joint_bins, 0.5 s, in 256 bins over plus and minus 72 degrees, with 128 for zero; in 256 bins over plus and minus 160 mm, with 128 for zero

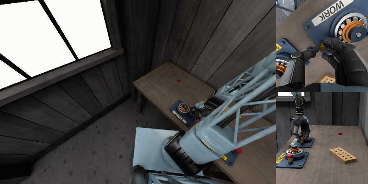R joints 46 20 5 143 -6 16 -46, 352 -255 935, 0 0 -100, 98 19 0, 18, tips 0 -19 175, 30 11 175, 0 23 178, -30 10 175. Torso joints 548. Base. Camera 13 209 1690, 58 5 -81, 9 -100 0

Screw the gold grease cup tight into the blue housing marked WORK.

101 128 100 128 162 129 207 5 128 128 128 128 128 128 128 128 128 128 128 128 128 128 128 128
